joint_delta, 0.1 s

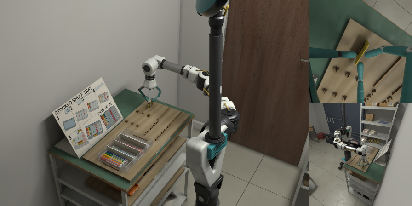R joints 94 45 -85 54 -93 92 2, 694 -363 34, 0 0 -100, -99 -13 0, 22, tips 0 -17 167, 15 9 167, -15 9 167. Torso joints 284. Base. Camera -610 1147 1491, 52 -62 -59, -77 -64 0

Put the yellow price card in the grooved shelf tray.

R496500500500500495500501t500499500i500500500m500500500 B500500500
